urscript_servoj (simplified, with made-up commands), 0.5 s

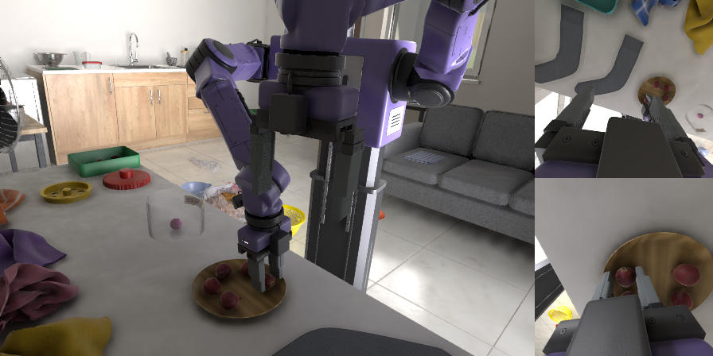R joints 95 -12 51 63 -37 -71 0, 466 96 808, -12 2 -99, 98 -14 -12, 39. L joints 132 12 21 62 2 -89 38, 625 240 1074, 0 0 -100, 0 -100 0, 94. Torso joints 760. Base. Camera 963 430 1234, -77 -54 -35, -58 81 5
right: servoj([1.6572, -0.2133, 0.8956, 1.0990, -0.6525, -1.2340, -0.0045])
right: rq_move(149)
left: servoj([2.3039, 0.2176, 0.3617, 1.0884, 0.0285, -1.5476, 0.6701])
left: rq_move(0)
set_torso([0.760])
set_base([0.000, 0.000, 0.0000])

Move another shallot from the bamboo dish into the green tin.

right: servoj([1.6601, -0.2109, 0.8946, 1.1058, -0.6543, -1.2304, -0.0030])
right: rq_move(166)
set_base([0.000, 0.000, 0.0003])
